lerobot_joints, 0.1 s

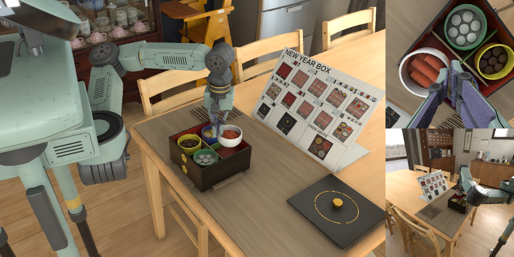R joints -82 104 72 122 68 97 79, 587 116 872, 0 0 -100, -84 53 1, 3. Torso joints 543. Base. Camera 241 -670 1523, 25 76 -60, 94 -34 -3
{"j1.pos": -81.9, "j2.pos": 104.5, "j3.pos": 72.1, "j4.pos": 121.9, "j5.pos": 68.1, "j6.pos": 97.3, "j7.pos": 78.6, "grip.pos": 3, "t1.pos": 542.8, "forward.pos": 0.0, "left.pos": 0.0, "turn_left.pos": 0.0}

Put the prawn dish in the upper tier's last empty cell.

{"j1.pos": -81.9, "j2.pos": 104.2, "j3.pos": 72.4, "j4.pos": 122.2, "j5.pos": 68.5, "j6.pos": 96.9, "j7.pos": 78.5, "grip.pos": 0, "t1.pos": 542.9, "forward.pos": -0.1, "left.pos": -0.1, "turn_left.pos": 0.0}
